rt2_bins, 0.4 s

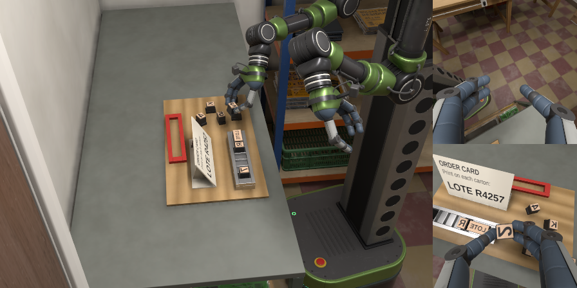R 462 -49 126, 55 5 -83, 17 -98 6, 22, tips 0 -20 144, 12 20 146, -12 19 147. L 320 390 321, -49 39 -78, 67 74 -5, 50, tips 0 34 145, 12 -33 147, -12 -32 147. Base. Camera 864 1147 1116, -20 -71 -68, -96 29 -2

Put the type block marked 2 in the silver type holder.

0 132 155 128 125 124 185 241 128 128 128 128 128 128 128 128 128 128 128 128 128 128 128 154 128 128 128 128 128 128 128 128 128 128 128 128
